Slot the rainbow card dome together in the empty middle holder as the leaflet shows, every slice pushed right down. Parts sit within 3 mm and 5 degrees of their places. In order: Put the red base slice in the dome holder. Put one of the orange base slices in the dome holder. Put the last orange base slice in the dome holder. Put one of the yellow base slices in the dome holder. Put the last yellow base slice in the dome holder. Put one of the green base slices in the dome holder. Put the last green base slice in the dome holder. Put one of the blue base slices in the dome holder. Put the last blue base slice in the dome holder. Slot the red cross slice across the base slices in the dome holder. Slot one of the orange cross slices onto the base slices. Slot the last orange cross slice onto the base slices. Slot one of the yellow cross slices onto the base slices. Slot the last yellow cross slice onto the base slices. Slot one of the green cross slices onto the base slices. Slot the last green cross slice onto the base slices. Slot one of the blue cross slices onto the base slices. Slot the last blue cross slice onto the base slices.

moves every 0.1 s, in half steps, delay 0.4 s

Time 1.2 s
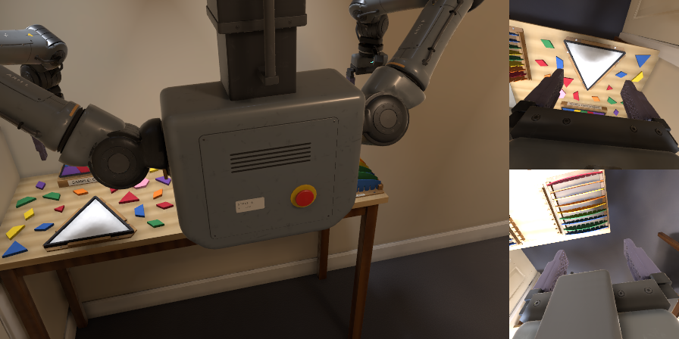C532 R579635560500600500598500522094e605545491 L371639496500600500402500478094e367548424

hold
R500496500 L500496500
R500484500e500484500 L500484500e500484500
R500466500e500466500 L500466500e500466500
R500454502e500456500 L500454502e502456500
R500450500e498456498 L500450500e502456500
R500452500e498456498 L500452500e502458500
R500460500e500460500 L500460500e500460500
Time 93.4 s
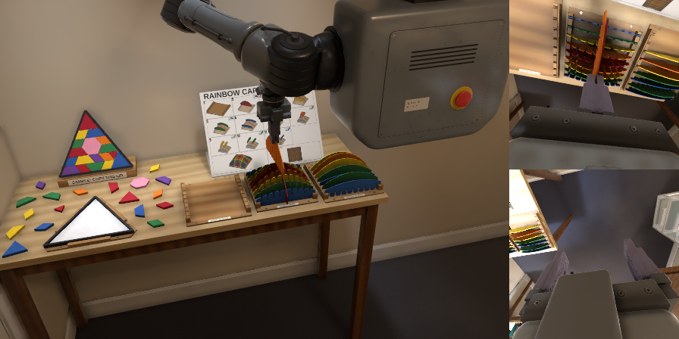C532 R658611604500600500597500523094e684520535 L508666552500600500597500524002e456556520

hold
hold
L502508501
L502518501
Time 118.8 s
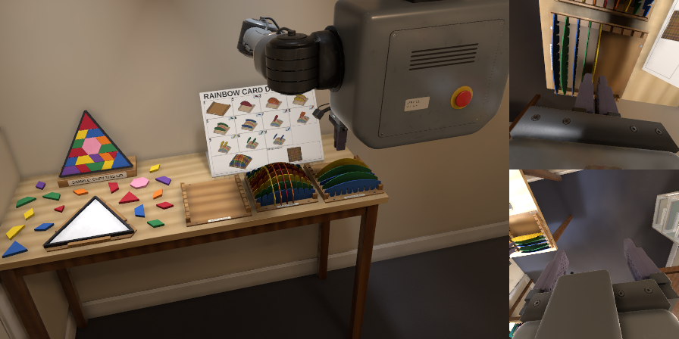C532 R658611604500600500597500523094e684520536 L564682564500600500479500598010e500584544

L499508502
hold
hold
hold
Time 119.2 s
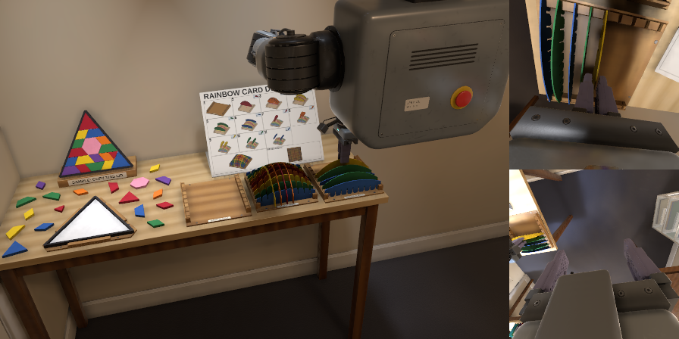C532 R658611604500600500597500523094e684520535 L567694565500600500479500598010e505591544

L500500500500500500490
hold
hold
hold
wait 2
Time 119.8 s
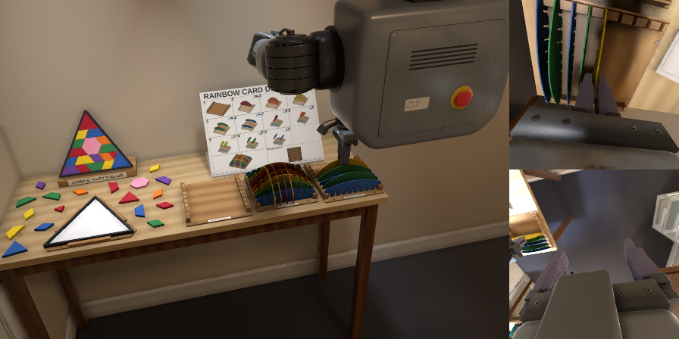C532 R658611604500600500597500523094e684521535 L567695565500600500479500598010e505592543

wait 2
L498490499
L498476499
L500450500e495466506
L498426499e487450507
L488414498497512501500e478442504
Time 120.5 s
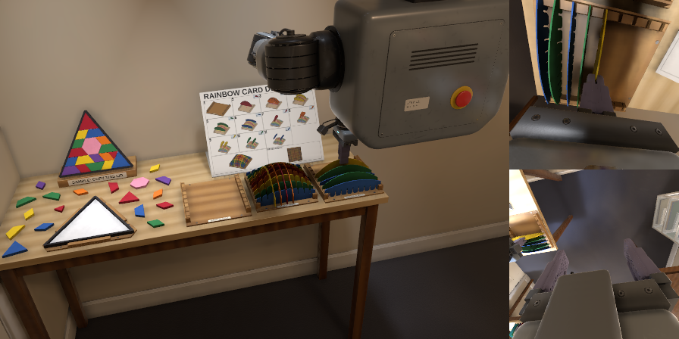C532 R658611604500600500597500523094e684521535 L567695565500600500479500598002e505592543

L474416493497526501500e470426500
L455436490500546500500e457422496
L437462487500564500500e446436488
L424482481497574501500
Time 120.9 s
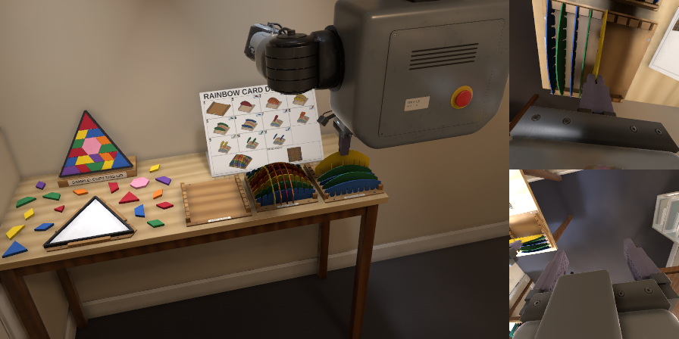C532 R658611604500600500597500523094e684520535 L566684565500600501479499598002e503585544

L422492485498580499500
L422502482500580500500
L420502481500580500500e431484469
L421500484500580500500e434484466
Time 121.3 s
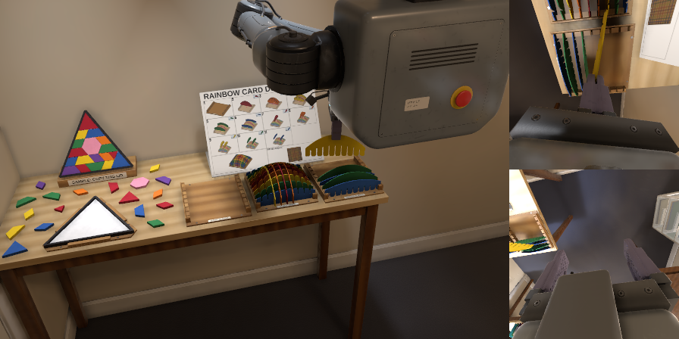C532 R658611604500600500597500523094e684521536 L557670563500600500512500599002e494570543

L425500484500578500500e443478466
L433500486500568500500e451478468
L447500489500554500500e460484473
L466502491500536500500e480488483
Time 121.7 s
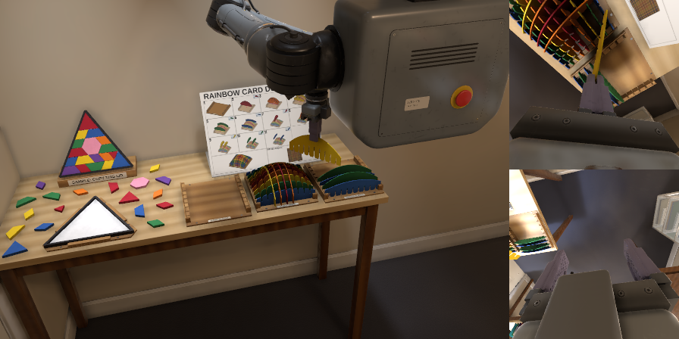C532 R658611604500600500597500523094e684521535 L539669559500600500567500574002e479564537

L482506495500520500500e488498492
L492512498e498508499
L497514501500502500500
L500510500
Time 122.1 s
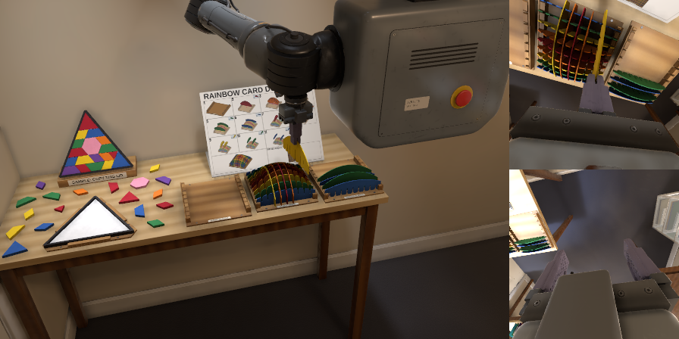C532 R658611604500600500597500523094e684520536 L525669556500600500595500531002e468560530

hold
hold
hold
L500508500
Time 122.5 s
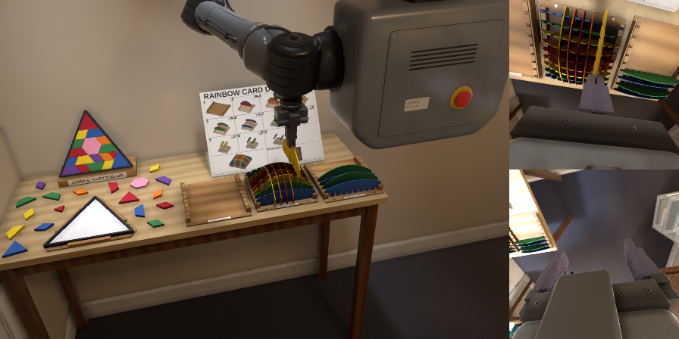C532 R658611604500600500597500523094e684521535 L522672555500600500598500522002e467561529

L500518500
L500530500
L501540498
L500544500
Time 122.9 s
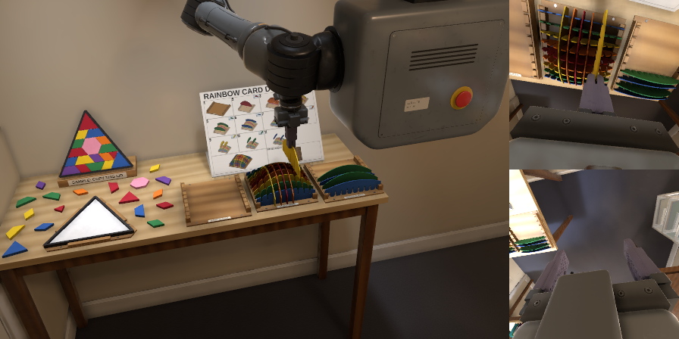C532 R658611604500600500597500523094e684521535 L522672555500600500598500522002e467561529

L500544500e503542504
Re500500500 L500542500e497546501
L501536498e500538500
L501522503
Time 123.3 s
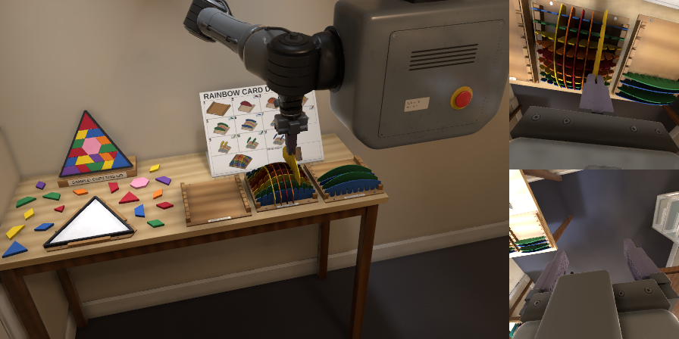C532 R658611604500600500597500523094e684521535 L522679555500600500598500522002e468565531

L501514498
L498504499
hold
L500500500
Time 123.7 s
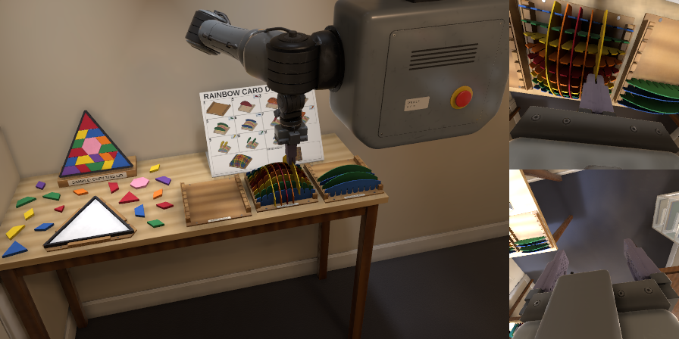C532 R658611604500600500597500523094e684520535 L522688555500600500598500522002e468574531

hold
L500500500500500500510
L500500500500500500507
hold
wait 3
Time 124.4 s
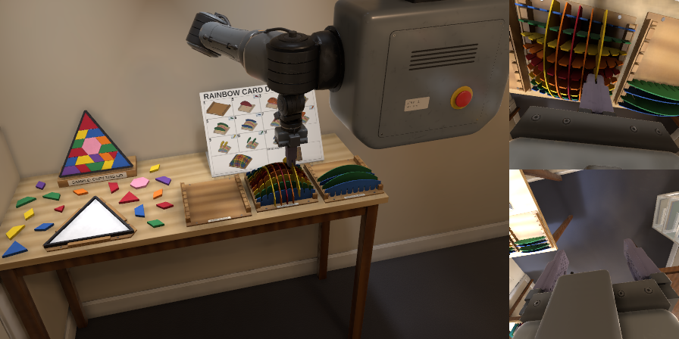C532 R658611604500600500597500523094e684521535 L522689555500600500598500522002e468575531

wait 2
L500496500
L500492500500492500503
L499490502500468500500
L500494500500444500500
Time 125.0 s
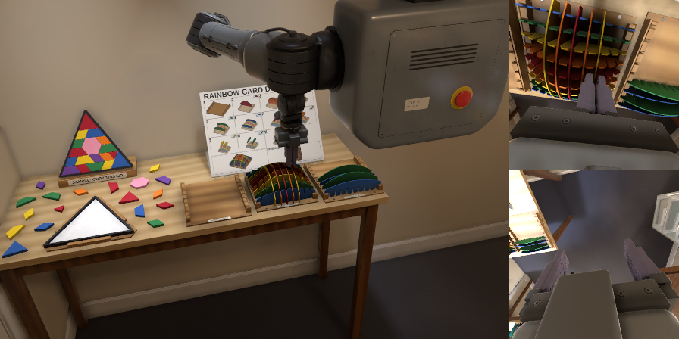C532 R658611604500600500597500523094e684521535 L522689555500600500598500522007e468575531

L502498501500422500500
L502500501500410500500
L500500500499406502500e496518495
L500500500499404502500
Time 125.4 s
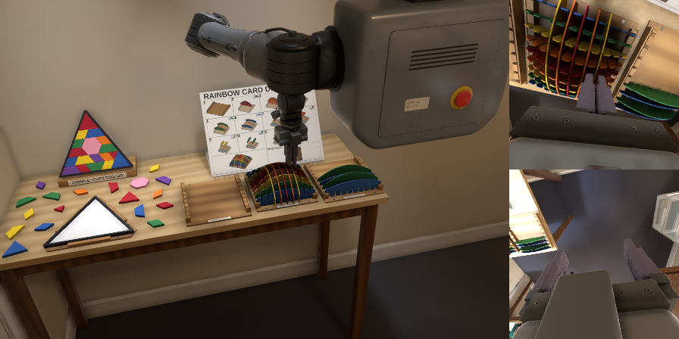C532 R658611604500600500597500523094e684521535 L522688555500600500595500533007e467575531

L502500501500404500500
L501502498500408500500e491520491
L502504501500424500500
L502506501500446500500
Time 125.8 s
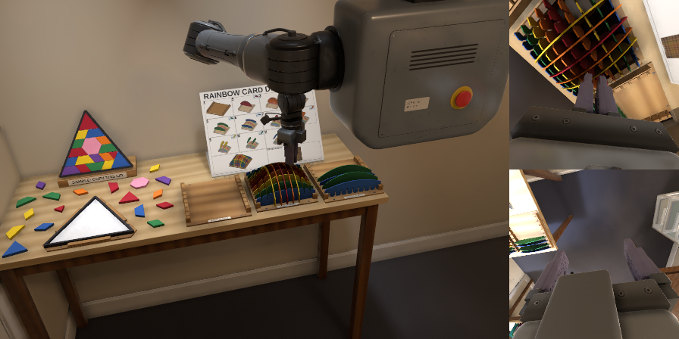C532 R658611604500600500597500523094e684521535 L522687555500600500547500588010e465580529

L500514500500472500500
L500520500
L500516500
L500508500500500500500
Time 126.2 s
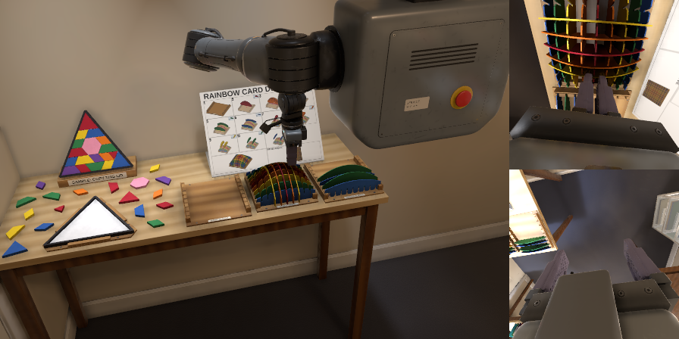C532 R658611604500600500597500523094e684520535 L523688555500600500486500599010e464584528

hold
hold
L501492498
L501480498
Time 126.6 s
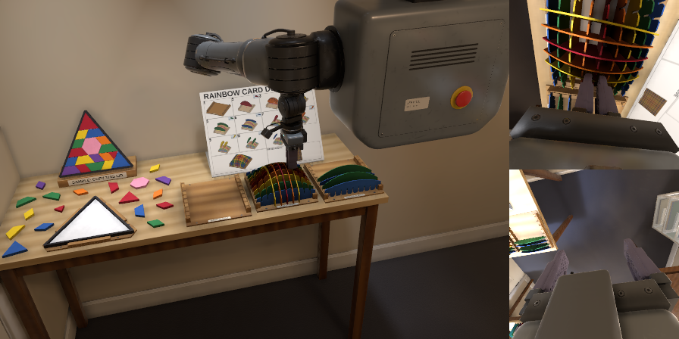C532 R658611604500600500597500523094e684520535 L523691555500600500479500598010e464587527

L502470501e498474504
L505468503e500476504
L526478502e514494512
L547492504e535502525
L580500507e560506540
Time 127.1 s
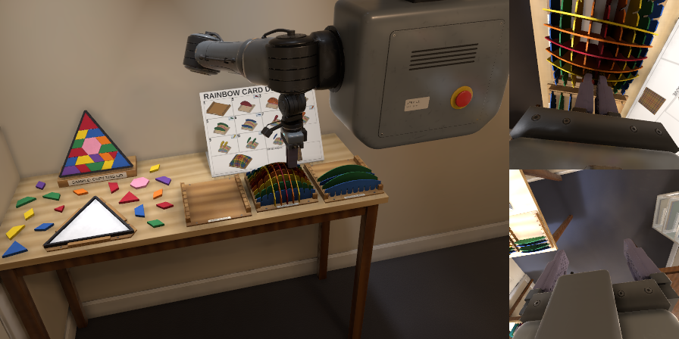C532 R658611604500600500597500523094e684521535 L523689555500600500478500598010e464586527

L603500510
L617500509
L619500510
L606502508
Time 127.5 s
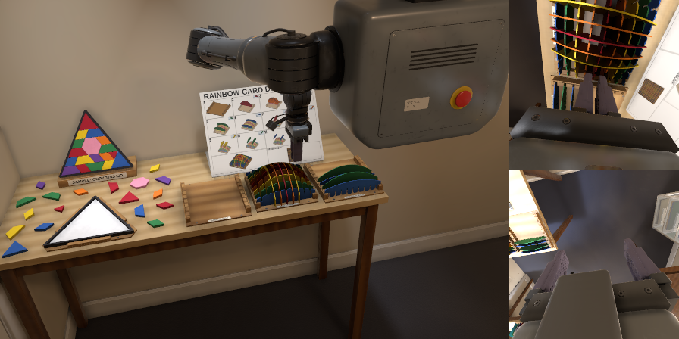C532 R658611604500600500597500523094e684520536 L528684556500600500478500598010e467583530

L588506508
L560522506e562512512
L537540503
L515550501
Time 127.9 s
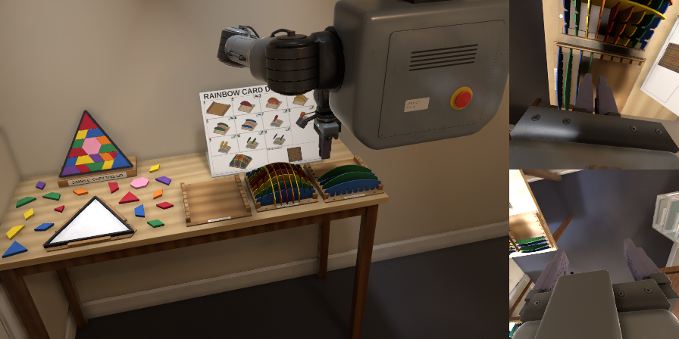C532 R658611604500600500597500523094e684521535 L553684558500600500478500598010e488587540

L504550500
L500536500
L500520500
hold
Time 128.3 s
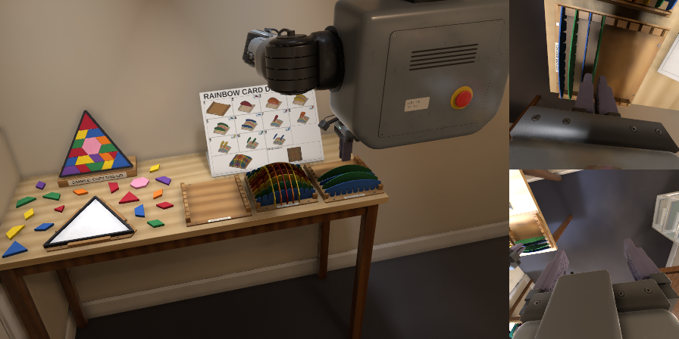C532 R658611604500600500597500523094e684520535 L567689559500600500478500598010e503591543

hold
hold
L499500502500500500490
hold
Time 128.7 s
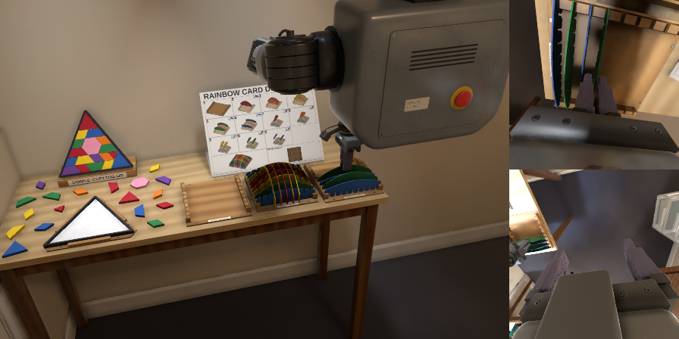C532 R658611604500600500597500523094e684521535 L568697559500600500479500598010e505596542

L500500500
hold
hold
hold
hold
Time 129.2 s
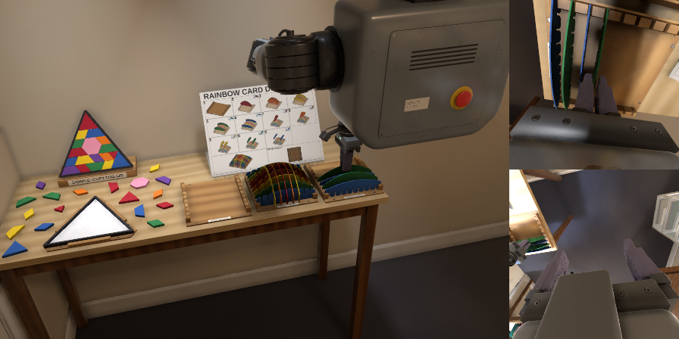C532 R658611604500600500597500523094e684521535 L568698560500600500478500598010e505596542

hold
L500490500
L500474500
L498446499
L494422499500504500500e482448509
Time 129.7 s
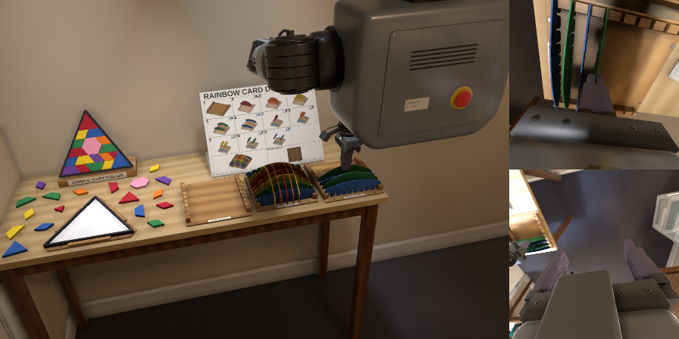C532 R658611604500600500597500523094e684521535 L568698559500600500478500598002e505596542

L479410498500514500500e475418509
L455410495500528500500e456412502
L422432489500548500500e427428489
L394458483497568501500
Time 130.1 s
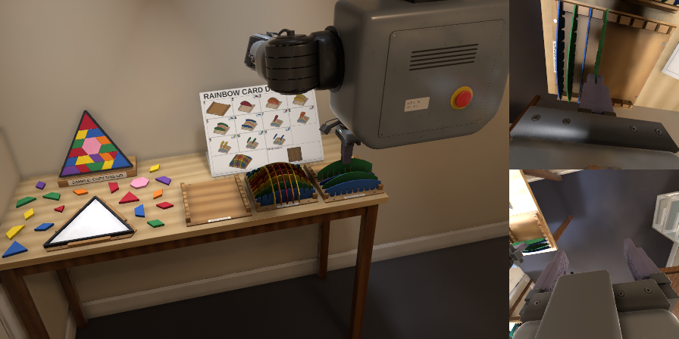C532 R658611604500600500597500523094e684521535 L568689559500600500479500598002e503592543

L379480482497578501500
L375492485500580500500
L374500482500580500500
L374502482500582500500
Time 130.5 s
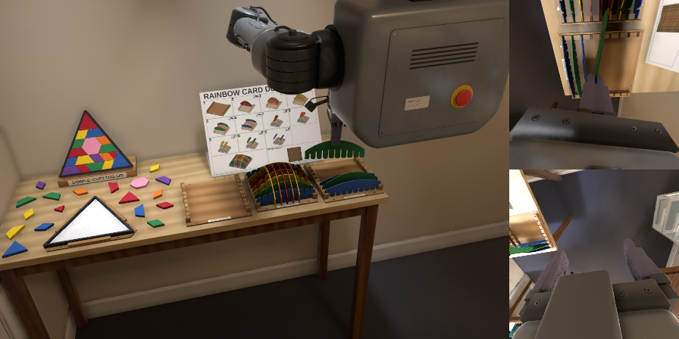C532 R658611604500600500597500523094e684520536 L555672558500600501508499600002e492575543

L376502483500580500500
L380500483500578500500
L399502486499566502500
L424508490499552502500
